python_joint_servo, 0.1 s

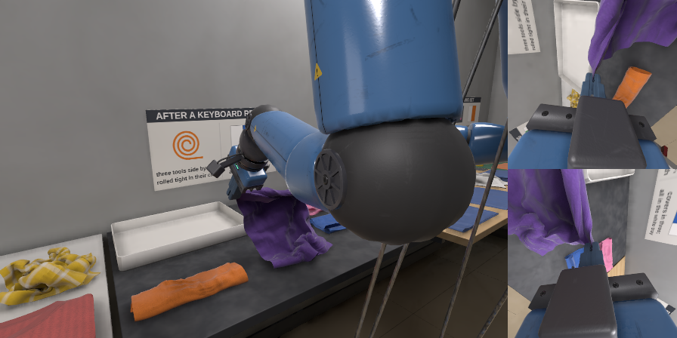R joints -29 -17 115 -22 -61 -57, 450 -98 181, 68 -1 -74, 74 -1 68, 3. L joints -18 -22 123 -14 -61 -70, 439 145 205, 68 0 -74, -74 1 -68, 3. Torso joints 831. Base. Camera -125 424 388, 84 -50 -20, -52 -85 -4
right.servo_j([-0.499, -0.297, 2.011, -0.386, -1.071, -0.989])
right.gripper.move(0.003)
left.servo_j([-0.322, -0.378, 2.144, -0.243, -1.061, -1.220])
left.gripper.move(0.003)
torso.move(0.831)
base.move(0.000, 0.000, 0.000)

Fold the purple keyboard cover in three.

right.servo_j([-0.445, -0.218, 1.930, -0.318, -1.103, -1.061])
right.gripper.move(0.004)
left.servo_j([-0.289, -0.299, 2.067, -0.196, -1.115, -1.267])
